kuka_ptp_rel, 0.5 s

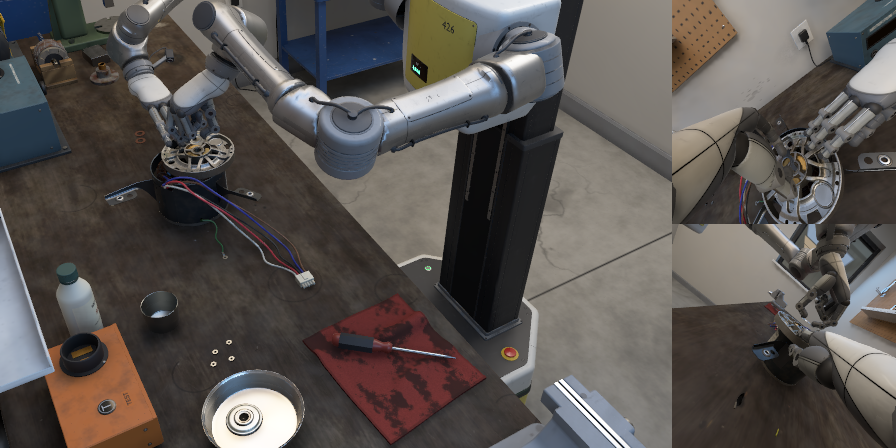R joints 72 69 -74 88 148 -58 -80, 632 -239 944, 3 32 -95, -5 95 32, 40, tips 30 104 101, 29 155 104, 4 166 110, -19 158 103. L joints 84 22 -56 88 -133 98 -106, 621 -95 1029, 1 0 -100, -100 -3 -1, 9, tips 17 -32 122, 19 -66 123, 7 -49 67, -11 -47 60. Torso joints 691. Camera 959 1057 1810, -37 -66 -65, -87 49 0

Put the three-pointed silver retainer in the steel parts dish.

R: PTP_REL {A1 4.78, A2 3.31, A3 1.91, A4 2.62, A5 0.65, A6 -3.26, A7 5.32}
R: GRIP(32.0)
R: SET_index({index_x -0.5, index_y 1.4, index_z -2.4})
R: SET_middle({middle_x 0.4, middle_y -2.2, middle_z 1.7})
R: SET_ring({ring_x 0.2, ring_y -0.4, ring_z 0.9})
L: PTP_REL {A1 -1.08, A2 8.14, A3 2.62, A4 4.83, A5 3.00, A6 0.40, A7 -3.13}
L: GRIP(0.0)
SET_torso({t1 -4.6})
